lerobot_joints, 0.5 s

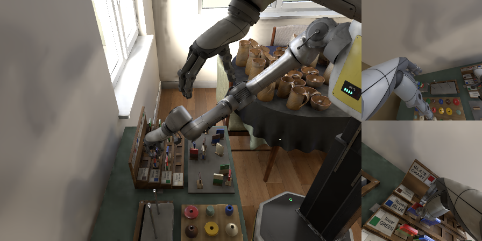R joints 29 28 -23 79 6 -70 53, 734 -369 106, 4 -2 -100, 90 -44 4, 0, tips 17 40 134, 17 59 135, 7 49 68, -11 46 60. L joints 114 31 -72 71 -100 87 -115, 648 -89 599, 0 0 -100, -100 0 0, 104, tips 9 10 133, 25 -112 135, 6 -113 135, -11 -113 131. Torso joints 865. Base. Camera 898 335 888, -30 -71 -64, -91 41 -3
{"right_j1.pos": 28.5, "right_j2.pos": 28.1, "right_j3.pos": -23.1, "right_j4.pos": 79.3, "right_j5.pos": 5.7, "right_j6.pos": -70.1, "right_j7.pos": 53.1, "right_grip.pos": 0, "right_thumb_x.pos": 16.9, "right_thumb_y.pos": 40.3, "right_thumb_z.pos": 134.1, "right_index_x.pos": 17.4, "right_index_y.pos": 59.4, "right_index_z.pos": 135.4, "right_middle_x.pos": 7.1, "right_middle_y.pos": 48.5, "right_middle_z.pos": 68.2, "right_ring_x.pos": -10.8, "right_ring_y.pos": 46.4, "right_ring_z.pos": 59.9, "left_j1.pos": 113.8, "left_j2.pos": 31.0, "left_j3.pos": -72.1, "left_j4.pos": 71.1, "left_j5.pos": -100.3, "left_j6.pos": 87.5, "left_j7.pos": -115.3, "left_grip.pos": 100, "left_thumb_x.pos": 8.8, "left_thumb_y.pos": 9.9, "left_thumb_z.pos": 133.1, "left_index_x.pos": 24.9, "left_index_y.pos": -112.5, "left_index_z.pos": 134.8, "left_middle_x.pos": 6.5, "left_middle_y.pos": -112.6, "left_middle_z.pos": 135.3, "left_ring_x.pos": -11.4, "left_ring_y.pos": -113.3, "left_ring_z.pos": 131.3, "t1.pos": 865.3, "forward.pos": 0.0, "left.pos": 0.0, "turn_left.pos": 0.0}

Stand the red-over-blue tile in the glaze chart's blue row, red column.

{"right_j1.pos": 28.3, "right_j2.pos": 27.6, "right_j3.pos": -23.4, "right_j4.pos": 77.7, "right_j5.pos": 5.2, "right_j6.pos": -68.5, "right_j7.pos": 53.4, "right_grip.pos": 0, "right_thumb_x.pos": 16.8, "right_thumb_y.pos": 39.2, "right_thumb_z.pos": 134.1, "right_index_x.pos": 17.4, "right_index_y.pos": 60.5, "right_index_z.pos": 135.5, "right_middle_x.pos": 7.1, "right_middle_y.pos": 48.5, "right_middle_z.pos": 68.0, "right_ring_x.pos": -10.8, "right_ring_y.pos": 46.4, "right_ring_z.pos": 59.8, "left_j1.pos": 113.8, "left_j2.pos": 31.0, "left_j3.pos": -72.1, "left_j4.pos": 71.1, "left_j5.pos": -100.3, "left_j6.pos": 87.5, "left_j7.pos": -115.3, "left_grip.pos": 100, "left_thumb_x.pos": 8.8, "left_thumb_y.pos": 9.9, "left_thumb_z.pos": 133.1, "left_index_x.pos": 24.9, "left_index_y.pos": -112.5, "left_index_z.pos": 134.8, "left_middle_x.pos": 6.5, "left_middle_y.pos": -112.6, "left_middle_z.pos": 135.3, "left_ring_x.pos": -11.4, "left_ring_y.pos": -113.3, "left_ring_z.pos": 131.3, "t1.pos": 865.3, "forward.pos": 0.1, "left.pos": -0.1, "turn_left.pos": 0.0}
